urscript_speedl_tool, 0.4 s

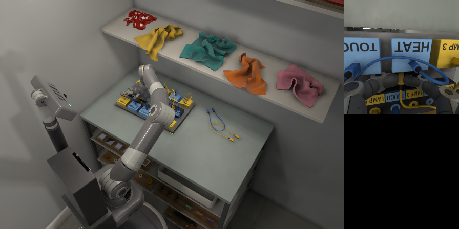R -191 1356 1318, -20 98 9, -82 -21 54, 6, tips 0 -17 157, 30 127 154, 0 12 158, -30 121 160. Base. Camera 1381, 0 74 67, 100 0 0

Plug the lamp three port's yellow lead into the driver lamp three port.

speedl(in_tool([-0.025, 0.022, -0.062, 0.04, -0.42, 0.13]), a=5)
rq_move(255)
set_thumb([0.000, 0.000, 0.000])
set_index([0.000, 0.000, 0.000])
set_middle([0.000, 0.000, 0.000])
set_ring([0.000, 0.000, 0.000])
set_base([0.000, 0.000, 0.000])
